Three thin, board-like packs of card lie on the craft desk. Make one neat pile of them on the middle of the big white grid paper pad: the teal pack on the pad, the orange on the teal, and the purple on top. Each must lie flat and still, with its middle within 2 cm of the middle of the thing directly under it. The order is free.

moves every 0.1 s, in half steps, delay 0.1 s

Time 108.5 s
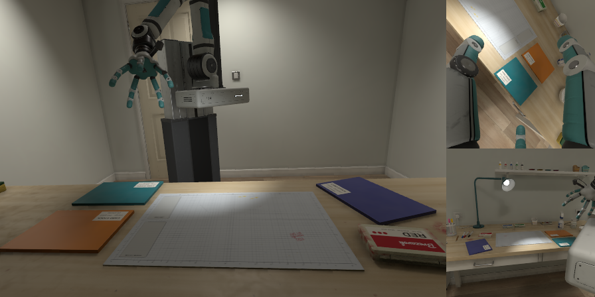C513 R434498439510575434401513500158t500410647i585472647m553573647r447573647l415472647e477384540

hold
Rt500498499i502499499m501502499r499502499l498499499
Rt500490495i510497495m506508495r494508495l490497495
Rt500481488i519494489m512516489r488516489l481494489
Rt500477483i523493484m514520484r486520484l477493484
Rt500482485i518494486m511516486r489516486l482494486
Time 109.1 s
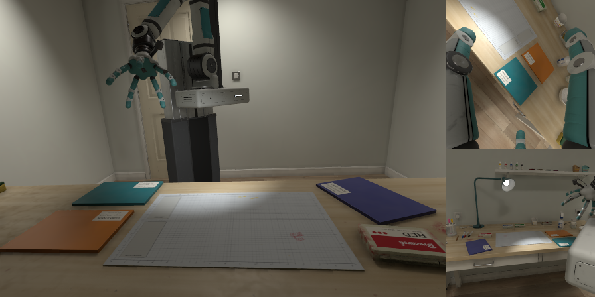C513 R434498439510575434401513500158t500392636i602467638m563587637r437587637l398467638e477384540

hold
Rt500497497m503504496r497504496
hold
hold
R500506500
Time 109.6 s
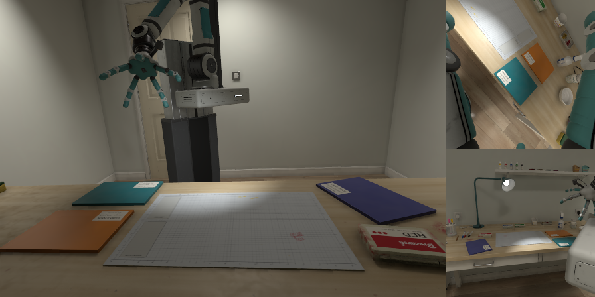C513 R434498439510575434401513500158t500383627i611464630m569596629r431596629l389464630e477384540

R500520500e499518498
R500534500e501536502
R500540500e501544502
R500536500e503542503
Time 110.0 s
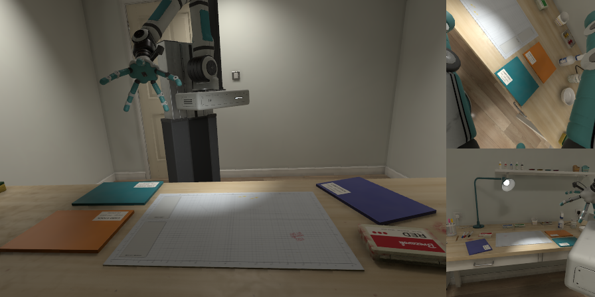C513 R434503439510575434401513500158t500383627i611464630m569596629r431596629l389464630e477391539

R500524500e503530503
Re501512502
hold
hold
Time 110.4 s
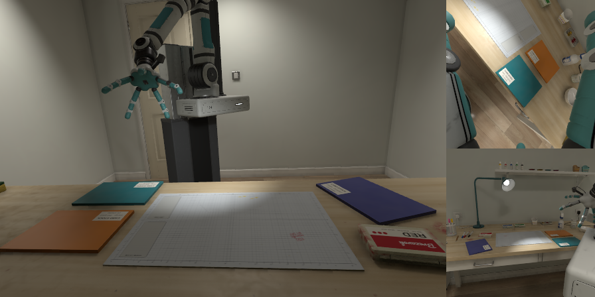C513 R434507439510575434401513500158t500383627i611464630m569596629r431596629l389464630e477394540

hold
hold
R499506496502498499500
R496512491503496501500
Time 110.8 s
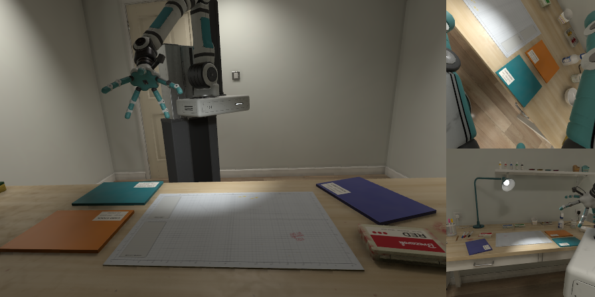C513 R434508439511575435401514500158t500383627i611464630m569596629r431596629l389464630e476394539

R491518482505492502500
R488526475508486503500
R485534467509480505500
R482538464510474509500
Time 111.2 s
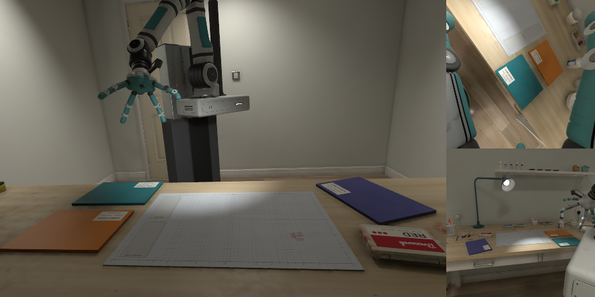C513 R432514434515578440401511490158t500383627i611464630m569596629r431596629l389464630e469395529

R482540464511470511500
R484538463511466513500
R484536463510462515500
R482536464511460517500
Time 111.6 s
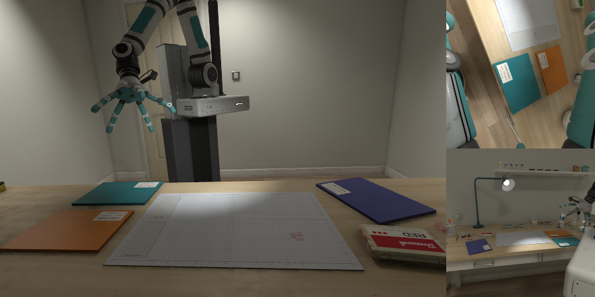C513 R428523426521585452406503465158t500383627i611464630m569596629r431596629l389464630e459399515

R484538463512458519500
R485538463510456520500
R484540463511452522500
R484540465513450523500
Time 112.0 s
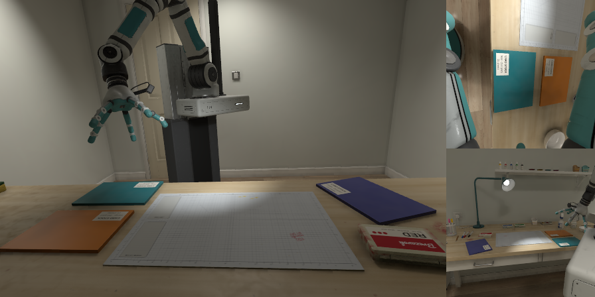C513 R424532418522592467424495435158t500383627i611464630m569596629r431596629l389464630e452406502

R486542465514448525500
R486544465514448525500
R486546465517448526500
R487546466517448526500
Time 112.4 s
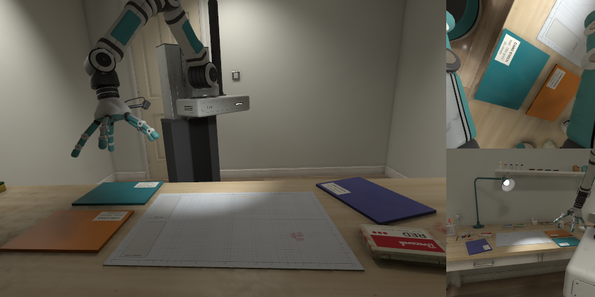C513 R420542411514598487458494410158t500383627i611464630m569596629r431596629l389464630e449415488

R490542469516454524500
R493536477512462519500
R495524487508474514500
R496514495506486509500
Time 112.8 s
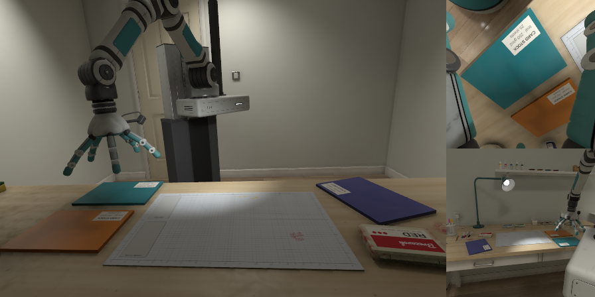C513 R418551405502600499487499401158t500383627i611464630m569596629r431596629l389464630e449423478

R499506498503494503500
hold
hold
hold
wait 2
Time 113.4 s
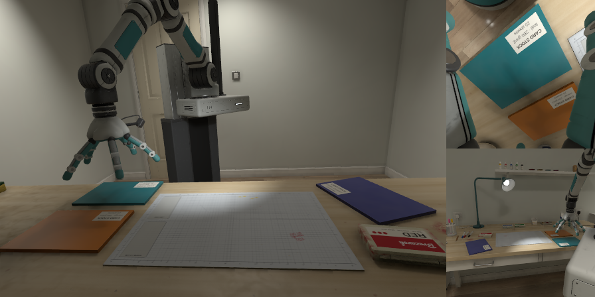C513 R417552405500600500490500401158t500383627i611464630m569596629r431596629l389464630e449424477

R501498504
hold
R501496504
hold
hold
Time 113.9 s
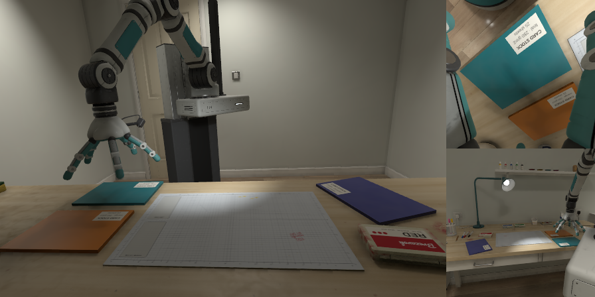C513 R418551405500600500489500401158t500383627i611464630m569596629r431596629l389464630e449424477

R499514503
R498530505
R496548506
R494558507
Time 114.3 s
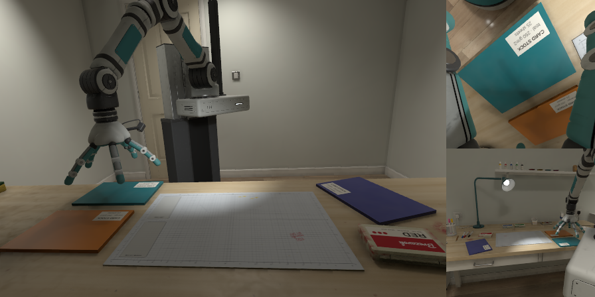C513 R417558406500600500490500401158t500383627i611464630m569596629r431596629l389464630e448427475

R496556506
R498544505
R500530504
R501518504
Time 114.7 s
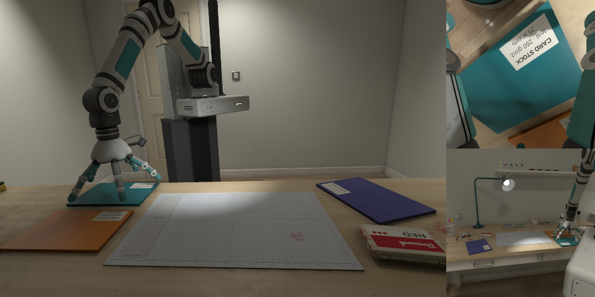C513 R416568407501600500490500401158t500383627i611464630m569596629r431596629l389464630e445433471

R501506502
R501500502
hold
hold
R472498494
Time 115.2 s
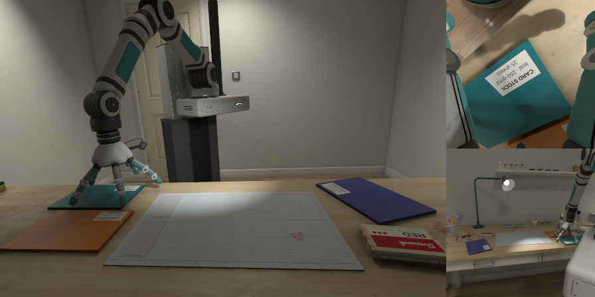C513 R416570407500600500489500401158t500383627i611464630m569596629r431596629l389464630e445433471

R442498484
R434498481
R445498485498502501500
R467498493
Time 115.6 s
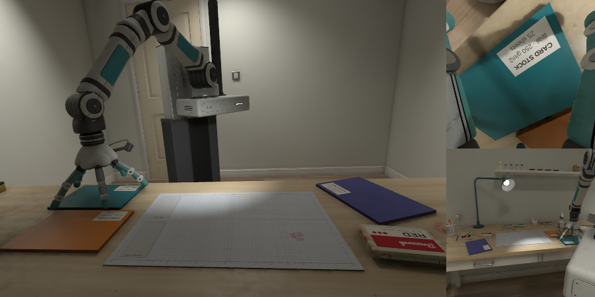C513 R404570403501600500489500401158t500383627i611464630m569596629r431596629l389464630e439439470

R491496499
hold
hold
hold
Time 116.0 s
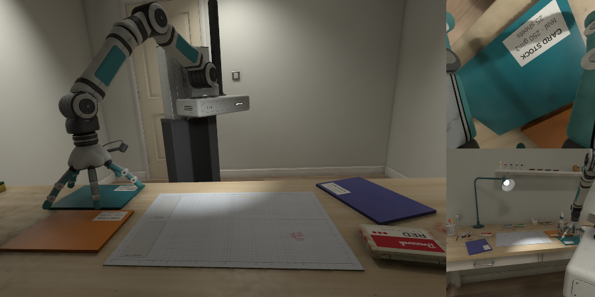C513 R402569402500600500489500401158t500383627i611464630m569596629r431596629l389464630e439439470

hold
Rt500504503m498497503r502497503
Rt500512511m493489510r507489510
Rt500521516i500500501m487482515r513482515l500500501
Rt500523515i499500502m486480514r514480514l501500502
Ri500500501m490486509r510486509l500500501
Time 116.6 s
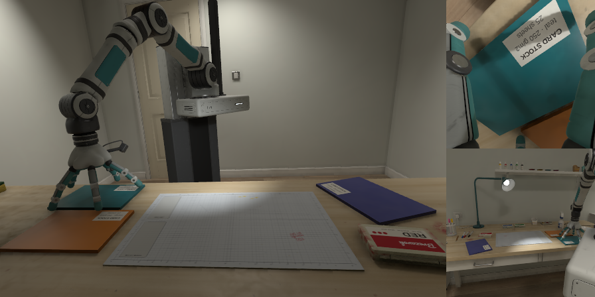C513 R402569402500600500489500401158t500403642i612463630m559581642r441581642l388463630e439439470

Ri501500499m494492505r506492505l499500499
Ri501500499m495494504r505494504l499500499
Rm496494503
Rm496495503r504495503
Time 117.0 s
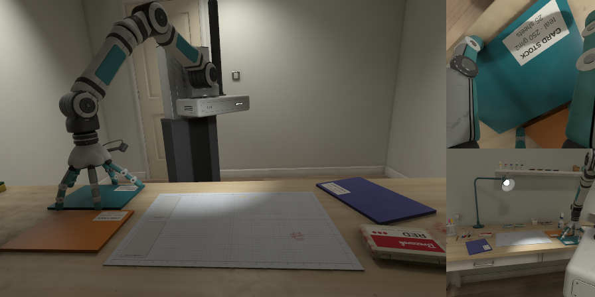C513 R402569402500600499489499401158t500410646i612463629m554574646r445574646l388463629e439439470

R501504508
R501506514t500500501m496496503r504495503
R502506516r504495502
R504506516m496495502
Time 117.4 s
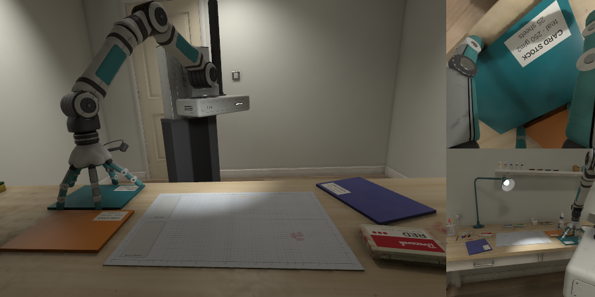C513 R402569403500600498489498401158t500410647i612463629m554575646r447574647l388463629e439438471

R504512509m496493503r503495502
R501516504m498496501
R501512502t500501500
Rt500502500r500499500
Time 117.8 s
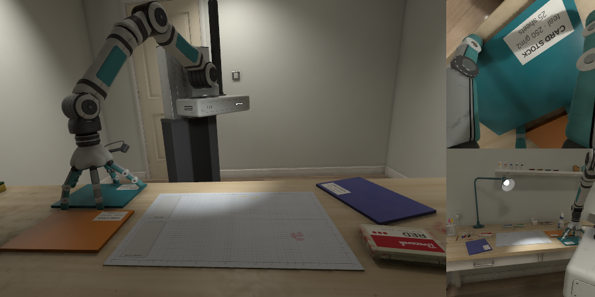C513 R402570404500600499488499401158t500408646i612463629m551572647r449571648l388463629e439439470

hold
Rt500503501m500499500
Rr500499500
Rm501500499r502497499
Rt500502501
Rm501500500r502496500
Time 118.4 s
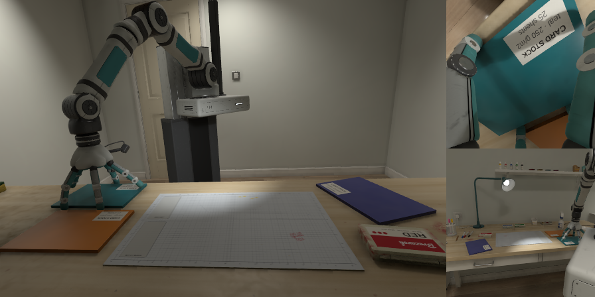C513 R402570404500600499488499401158t500408646i612463629m552572646r449571646l388463629e439439470

Rr504494501
Rr504493501
Rt500503501m499499500r502497501
Rt500506502i498501502m497497501r503495502l502501502
Ri495502504l505502504
R503504501t500507502i494502505m497496501l506502505
R503500501i494502505m498496502l506502505
